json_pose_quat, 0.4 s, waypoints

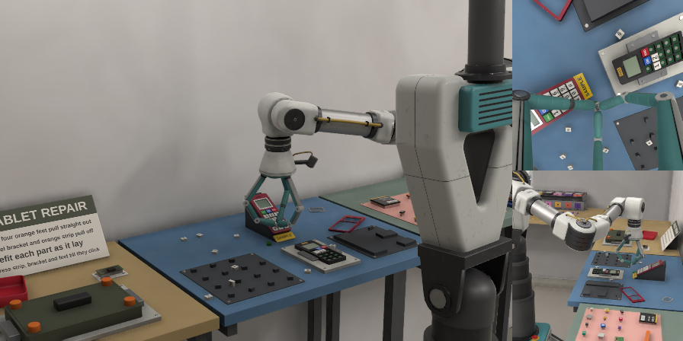R 569 -72 27, 1 0 -100, -54 84 0, 9, tips 0 -10 167, 8 5 167, -10 7 167. Base. Camera -651 942 608, 76 -59 -26, -62 -79 -1
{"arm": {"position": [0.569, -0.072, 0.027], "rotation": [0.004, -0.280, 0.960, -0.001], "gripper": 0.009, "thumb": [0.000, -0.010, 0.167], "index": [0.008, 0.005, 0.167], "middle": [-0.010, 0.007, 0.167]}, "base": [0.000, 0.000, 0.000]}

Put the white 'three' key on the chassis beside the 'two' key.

{"arm": {"position": [0.501, -0.095, 0.027], "rotation": [0.003, 0.162, 0.987, 0.001], "gripper": 0.000, "thumb": [0.000, -0.009, 0.167], "index": [0.007, 0.004, 0.167], "middle": [-0.010, 0.006, 0.167]}}
